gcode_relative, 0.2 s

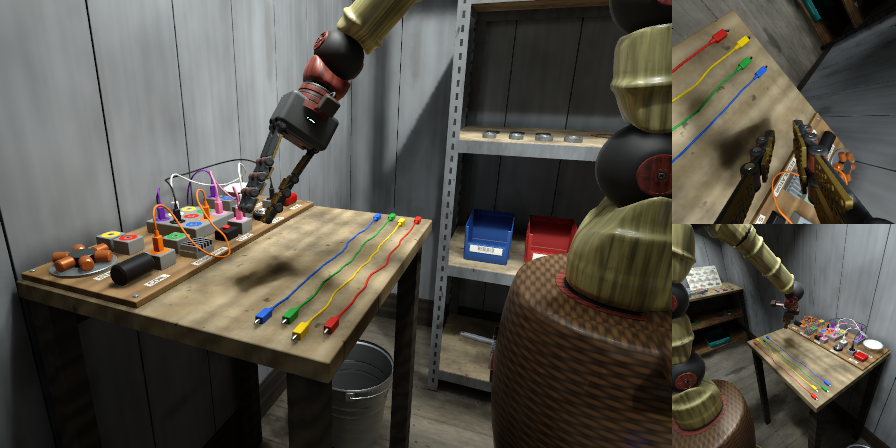R 557 177 123, 23 56 -80, 60 56 57, 25. Base. Camera 191 737 310, 37 -87 -31, -92 -39 0

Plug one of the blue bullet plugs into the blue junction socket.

G91 G1 X-17.0 Y20.0 Z-11.5 A3.1 B5.2 C-5.0 S24.7
